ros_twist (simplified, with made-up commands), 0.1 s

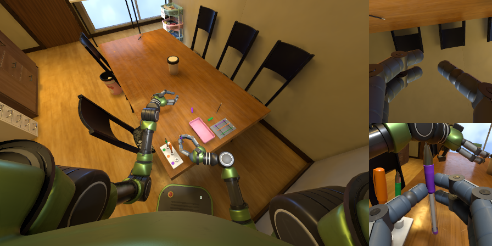R 380 44 148, 65 76 4, 74 -64 21, 5, tips 0 -11 144, 12 11 147, -12 11 146. L 675 123 169, 71 -63 -32, 70 67 24, 17, tips 0 18 145, 12 -17 147, -12 -17 147. Base. Camera 101 6 741, 54 5 -84, 9 -100 0

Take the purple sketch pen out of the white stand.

right_twist: {linear: {x: 0.219, y: -0.040, z: 0.044}, angular: {x: -0.30, y: -0.52, z: -0.12}}
right_gripper: {position: 0.000}
right_thumb: {thumb_x: 0.000, thumb_y: 0.000, thumb_z: 0.000}
right_index: {index_x: 0.000, index_y: 0.000, index_z: 0.000}
right_middle: {middle_x: 0.000, middle_y: 0.000, middle_z: 0.000}
left_twist: {linear: {x: 0.000, y: 0.000, z: 0.000}, angular: {x: 0.00, y: 0.00, z: 0.00}}
left_gripper: {position: 0.018}
left_thumb: {thumb_x: 0.000, thumb_y: 0.000, thumb_z: 0.000}
left_index: {index_x: 0.000, index_y: 0.000, index_z: 0.000}
left_middle: {middle_x: 0.000, middle_y: 0.000, middle_z: 0.000}
cmd_vel: {linear: {x: 0.000, y: 0.000}, angular: {z: 0.00}}
